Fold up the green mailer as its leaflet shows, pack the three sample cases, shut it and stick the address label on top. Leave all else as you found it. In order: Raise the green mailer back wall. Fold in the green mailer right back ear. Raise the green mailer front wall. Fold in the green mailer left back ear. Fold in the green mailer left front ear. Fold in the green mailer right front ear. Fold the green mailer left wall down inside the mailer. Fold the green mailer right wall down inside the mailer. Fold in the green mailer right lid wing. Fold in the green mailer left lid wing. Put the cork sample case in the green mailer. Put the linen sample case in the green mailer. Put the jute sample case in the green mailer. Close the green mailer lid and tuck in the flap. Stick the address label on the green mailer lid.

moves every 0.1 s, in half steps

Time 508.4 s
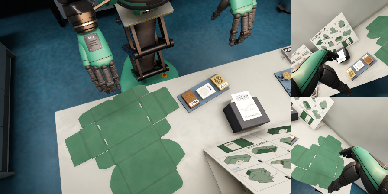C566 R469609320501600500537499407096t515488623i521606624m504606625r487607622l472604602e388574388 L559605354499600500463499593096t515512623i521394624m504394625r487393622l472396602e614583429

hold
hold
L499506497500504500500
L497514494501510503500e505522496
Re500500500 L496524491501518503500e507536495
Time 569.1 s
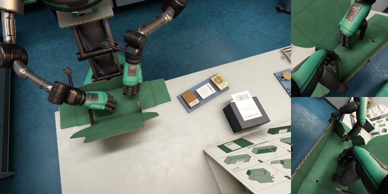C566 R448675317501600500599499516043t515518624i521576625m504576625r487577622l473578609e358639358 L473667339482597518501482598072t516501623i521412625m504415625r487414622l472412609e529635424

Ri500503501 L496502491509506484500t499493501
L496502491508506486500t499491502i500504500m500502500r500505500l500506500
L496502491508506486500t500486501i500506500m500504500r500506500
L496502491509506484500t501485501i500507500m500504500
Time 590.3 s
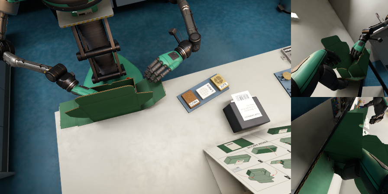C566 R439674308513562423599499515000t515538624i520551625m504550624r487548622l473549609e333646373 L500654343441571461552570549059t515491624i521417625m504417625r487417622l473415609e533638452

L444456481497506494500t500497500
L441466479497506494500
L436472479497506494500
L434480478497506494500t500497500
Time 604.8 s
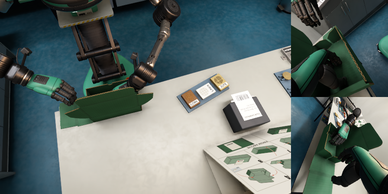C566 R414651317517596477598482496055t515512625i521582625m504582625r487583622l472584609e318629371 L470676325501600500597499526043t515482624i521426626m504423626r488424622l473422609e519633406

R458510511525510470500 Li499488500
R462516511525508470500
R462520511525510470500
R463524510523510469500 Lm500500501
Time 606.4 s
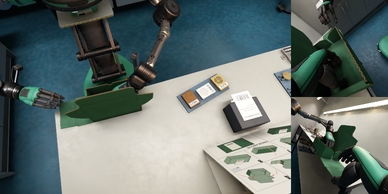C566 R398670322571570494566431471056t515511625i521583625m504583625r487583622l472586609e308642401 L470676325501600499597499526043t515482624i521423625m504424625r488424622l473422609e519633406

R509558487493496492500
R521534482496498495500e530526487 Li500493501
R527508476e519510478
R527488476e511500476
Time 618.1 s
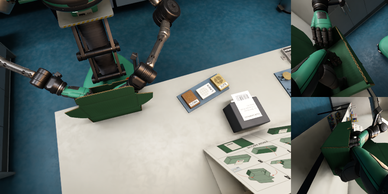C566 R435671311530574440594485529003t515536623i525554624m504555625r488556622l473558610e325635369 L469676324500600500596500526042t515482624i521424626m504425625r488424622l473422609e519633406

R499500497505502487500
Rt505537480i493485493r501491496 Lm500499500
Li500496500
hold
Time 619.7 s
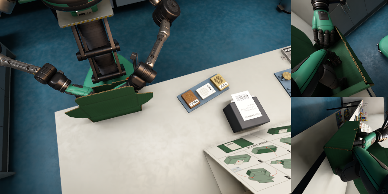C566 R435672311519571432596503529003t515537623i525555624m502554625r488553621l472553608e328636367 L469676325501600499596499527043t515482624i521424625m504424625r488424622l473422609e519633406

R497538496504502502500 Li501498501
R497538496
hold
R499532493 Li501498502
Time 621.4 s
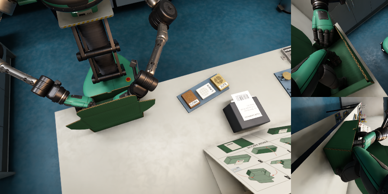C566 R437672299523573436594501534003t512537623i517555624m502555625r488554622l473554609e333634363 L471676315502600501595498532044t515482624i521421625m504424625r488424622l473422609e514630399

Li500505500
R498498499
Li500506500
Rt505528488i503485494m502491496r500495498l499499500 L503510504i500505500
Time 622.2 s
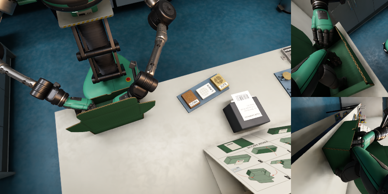C566 R437671298524573436594500535007t513535623i517557624m502557626r488556622l473555609e334634362 L471676314501600500594499534041t515482624i521427625m504425625r488424622l473422609e513630399

R501504498501498498500t499498499i499502499m500502499r500502500l500503500 L507526504
R502504496t500494500i499506500m500507499r500508500l500506500 Li500500501
R501502498500498500500t501494501i500510501m500509500r500507500l500507500 Li500499501m500499501
R501498498502498501500t502496501i502508501m501507500r500507500l500508500
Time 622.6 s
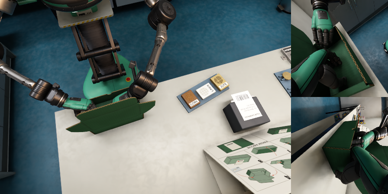C566 R437671298525573436593500537019t513530623i516564624m502563625r487563622l473561609e334634362 L470676314501600500594499534041t515482624i521427625m504425625r488424622l473422609e513630399

R502490496509498505500t502493501i503510501m502508500r500509500l499512500 Li500498501
R502480496519500508500t501493501i503506501m502506500l499510500 Li501497501
R502472496524500511500i503503501
R502468496526500511500i502500500m500502500r500503499l500503500 Lm500499501
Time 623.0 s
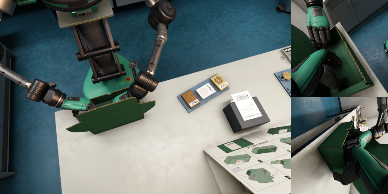C566 R437668298522580445593500537034t514523624i520572626m504571625r487571622l472573609e336631359 L471676314501600500594499534041t515482624i521427625m504424625r488424622l473422609e513630399

R501464498527502512500t500495500i501503500m500505500r500505499l500505500 Li500496501
R503464499530506512500
R503464499532510513500r500503500
R502464496535512512500e534466475 Li500495501
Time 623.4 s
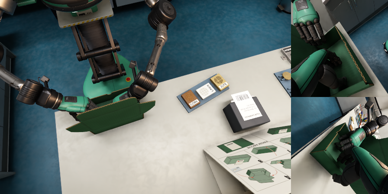C566 R437660299514592463594500534042t514518624i521575626m504576625r487576621l472578609e343626354 L471676314501600500594499534042t515482624i521426625m504424625r488424622l473422609e513630399

R495466493536512513500
R485472490535514512500
R474478486529522504500 Li501494501
R462482482526528498500
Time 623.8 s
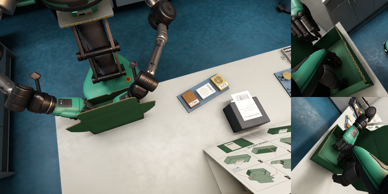C566 R434654299505599486597498523043t514518624i521575626m504576625r487576621l472578609e347621351 L471676314501600500594499534042t515482624i521426625m504424625r488424622l473422609e513630399

R451486478522532496500t501500500
R445488475522532496500 Li500494501
R443488474522532496500
R446490473523532494500 Li500493501
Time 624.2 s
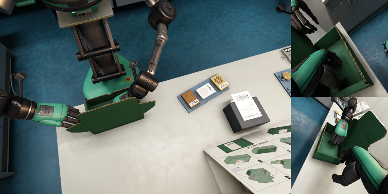C566 R422651295507600501600493499043t515518624i521575626m504576625r487576621l472578609e341620353 L471676314501600500594499534042t515482624i521426625m504424625r488424622l473422609e514630399

R447490472523532494500
R453490470522532496500
R463488467522532493500 Li500492501
R478488461521530491500
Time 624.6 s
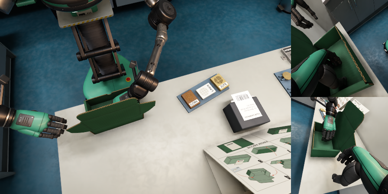C566 R412648290514598515596490474043t515518624i521575626m504576625r487576621l472578609e337619354 L471676314501600500594499534042t515482624i521426625m504423625r488424622l473422609e514630399

R495490454521530486500
R509490450518530483500 L504526502503500495500i501492501
R521490448517530482500 Lm500501500
R534490454516528483500e530492487 Li501491501
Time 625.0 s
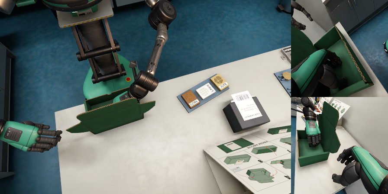C566 R413645281530592524587484453043t515518624i521575626m504576625r487576621l472578609e342619352 L471676314501600500594499534042t515482624i521426625m504423625r488424622l473422609e514630400

R559494479510524490500
R575498504505518496500
R555498511501510498500
R521500502 Li500490501m500501501
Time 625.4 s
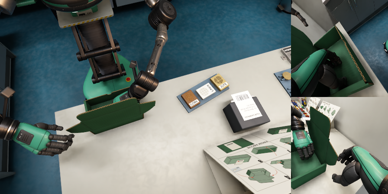C566 R426644280538589525579483441043t515518624i521575626m504576625r487576621l472578609e346619351 L471676314501600500594499534043t515482624i521425625m504423625r488424622l473422609e514630400

hold
R499504497 Lm500502501
hold
hold
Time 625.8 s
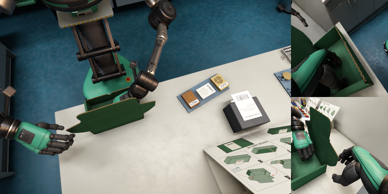C566 R426644280538589524578483441043t515518624i521575626m504576625r487576621l472578609e345619351 L471676314501600500594499534042t515482624i521425625m504424625r488424622l473422609e514630400

R492504523501506498500
R482508550505514496500
R483510561508526493500 Li500489501
R496510559509532491500
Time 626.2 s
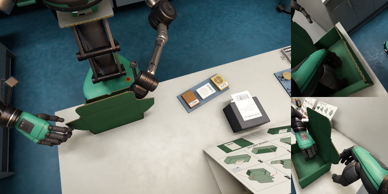C566 R424644289543588522571482432044t515518624i521577626m504576625r487576621l472578609e333622357 L471676314501600500594499534042t515482624i521425625m504424625r488424622l473422609e514630400

R508510552507536490500
R518508546506536492500
R526506541505536491500
R532504538503536490500i501498499 Li500488501
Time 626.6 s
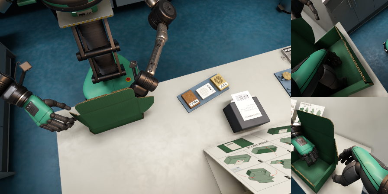C566 R426645298553584512549481415043t515518624i520576626m504576625r487576621l472578609e322622364 L471676314501600500594499534042t515482624i521425625m504424625r488424622l473422609e514630400

R539504532499536488500
R545502526498536487500
R547500518493536487500e523534499 Lm501501500
R546500511490536490500 Li500487501
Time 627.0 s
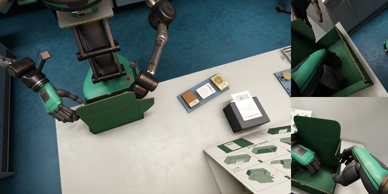C566 R435646304561579495523476406043t515518624i521576625m504576625r487576621l472578609e323627365 L471676314501600500594499534042t515482624i521425625m504424625r488424622l473422609e514630400

R547500505486534492500
R550502500483534493500i501499501
R552502492480534499500
R554504484479534505500 Lm500501500
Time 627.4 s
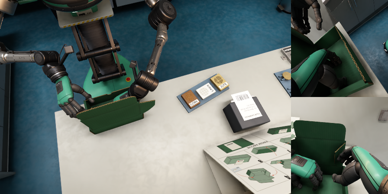C566 R444645304560574471498465406042t515518624i521574625m504576625r487576621l472578609e335638364 L471676314501600500594499534043t515482624i521425625m505424625r488424622l473422609e514630400

R555504473480534507500
R555504466480532507500i500501500e597520484 Lm499501500
R537502474487522507500
Ri500502500
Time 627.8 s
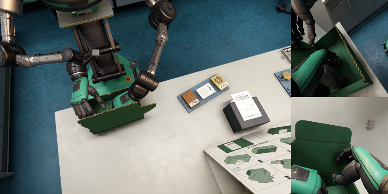C566 R453646299548572451482453414042t515518624i521574625m504576625r487576621l472578609e353643361 L471676314501600500594499534043t515482624i521424625m504425625r488424622l473422609e514630400

Ri500503500 Li500488501
hold
hold
Ri500503500
R501504494
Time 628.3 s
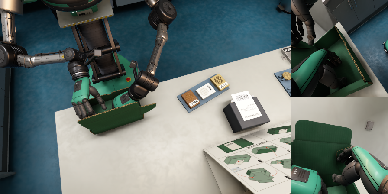C566 R453646298548572450481453414042t515518624i521575625m504576625r487576621l472578609e354643361 L471676314501600500594499534043t515482624i521424625m504425625r488424622l473422609e514630400

R500504491i500503501 Lm500500501
Ri500503501
hold
hold
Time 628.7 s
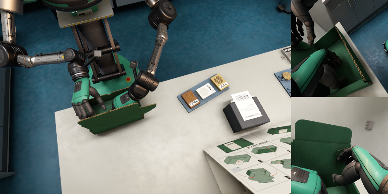C566 R453646298548572450481453414043t515518624i521576626m504576625r487576621l472578609e354643361 L471676314501600500594499534042t515482624i521424625m504425625r488424622l473422609e514630400

R485502508508488498500 Li501489501m501499500
R467502519514476496500
R456502522518472496500
R456502519519470499500
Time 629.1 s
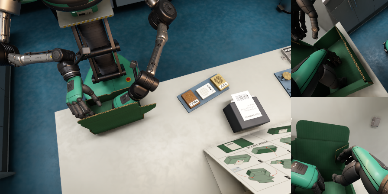C566 R448646302555574462492460409044t515518624i521577626m504576625r487576621l472578609e343641363 L471676314501600500594499534043t515482624i521424625m505425625r488424622l473422609e514630400

R457502513519470499500
R454500505518470501500
R448500499519472503500i500499499
R440500493519472503500e431438511 Lm499499500
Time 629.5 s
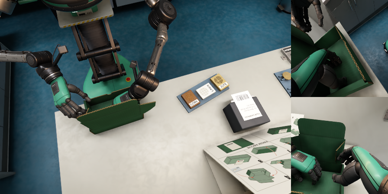C566 R439645305560578484512472405044t515518624i521577626m504576625r487576621l472578609e328633365 L471676314501600500594499534043t515482624i521424625m505425625r488424622l473422609e514630400

R431500485518472505500i500499500 Li500489501
R427498484516472509500i500499500 L501520503t500502500i500487501m499496501r500498500l500498500
R453500502510474515500 L502482501
R488502523505474521500 L499438502i500487501r500498500
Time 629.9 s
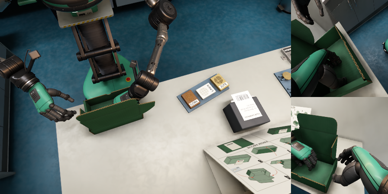C566 R426645304558581502530481406043t515518624i521576625m504576625r487576621l472578609e317621368 L471676315501600500594499534046t515483624i521421626m504422626r488423622l473420609e514630400

R510504537500474525500 L499400511497498494500i500501500m500500499
R516504543499474527500 L505396525495492493500t500499500i500496499m500503499r500501500l499502500e537464515
R520506538497476528500 L528422533496484498500i500503499r500502500e546474534
R527506530493476526500 L554450534500476504500i500507499
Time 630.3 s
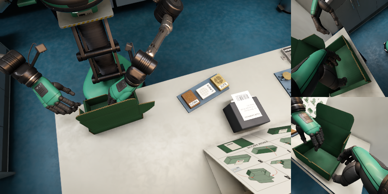C566 R428646313539591512551490415043t515518624i521576625m504576625r487576621l472578609e320620364 L473656318505600498592496540051t515483624i521412626m504423625r488423622l472421609e521623402

R534508521489476524500 L582472528502470513500t500499500i500510499
R542510516488476523500 L598484525505466516500i500499500
R545510513486476522500 L605488525507466517500t500491499i500500501m501503500
R546510511486474522500 L601488523507466517500t500499500i500503500m500501500
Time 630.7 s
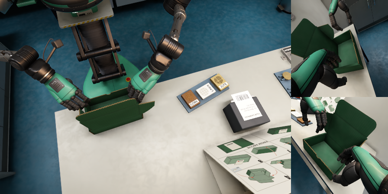C566 R435648317520597510567493426043t515518624i521576625m504576625r487576621l472578609e330620358 L492651324495600501580503560045t515480624i521417626m504424625r488424622l472422609e531623415

R546510511486474522500 L593488513505466516500t500502500i500504500
R544512510487476520500 L580490502505466516500i500505499m500499500
R545512501485476519500 L566492488507470522500i500503500e508492511
R543514491485474519500 L551490473507472524500
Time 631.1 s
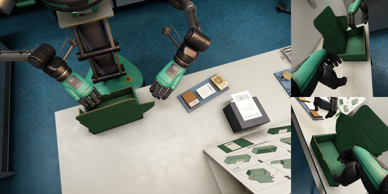C566 R443651318506600503579498438043t515518624i521576625m504576625r487576621l472578609e342620352 L508649325483599502564509576043t515482624i521423625m504425625r488424622l472422609e534622421

R537518477483472514500e545488483 L538490459506474526500i500501500
R531522467484474509500t500502500i500498500m500497500r500498500l500496500 L524490451506474526500
R524538468486478506500t500504500m500499500r500496500 L515490447506472526500
R519556474491484504500t501518497i500491499m500496499 L503492447506472523500
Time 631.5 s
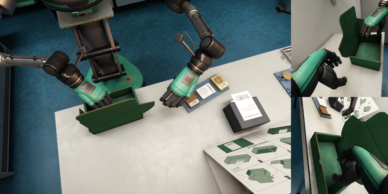C566 R451656312496599491590500457040t515520624i521574625m504574625r487574621l472575609e351619350 L515646315461592502543516589043t515482624i521424625m504424625r488424622l472422609e531621415

R512576482494490503500t500502500i500498500m500497500 L470492454503478515500
R508580489495494502500t501510498i500494499m500495499 L439494465502484505500
R502554496498496499500t499493502i500502501m500499501 L449498482500490500500
R500520500t499495501
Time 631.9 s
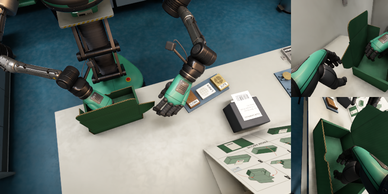C566 R453670309494599488592501462025t516529623i521568625m504570624r487572621l472574609e354624351 L507645307455589499531517594043t515482624i521424625m504424625r488424622l472422609e528623411

Rt499493501 L499498502
Ri500501500
L500500500
hold
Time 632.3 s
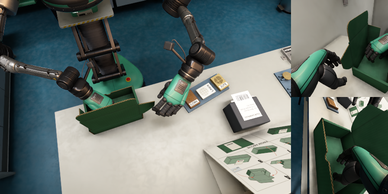C566 R453671309495599488592500462034t515522624i521571626m504571626r487572621l472574609e354624351 L506645307455589498530517594043t515482624i521424625m504424625r488424622l472422609e528623411

R499498502 L497500501
R497496505
L499498502
hold
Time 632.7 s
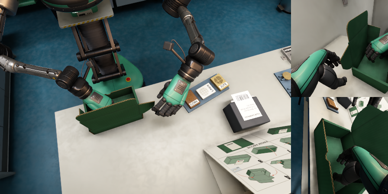C566 R453671309495599488592500462035t515522624i521571625m504571626r487572621l472574609e353624351 L506645307455589498530517594043t515482624i521424625m504424625r488424622l472422609e528623412

hold
hold
R498516504 L499500502
R495532504500498500500 L498500504
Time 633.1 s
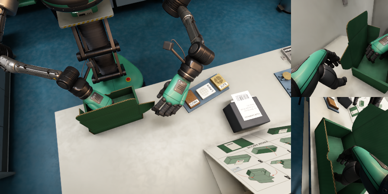C566 R453673310495599488593500462035t515522624i521571625m504571626r487572621l472574609e353625351 L506645307455589498530517594043t515482624i521424625m504424625r488424622l472422609e529623412

R495536504 L496500503
R496528503 L494500506500498500500
R495528502 L489502528501492503500
Ri501502501 L483504548502486505500
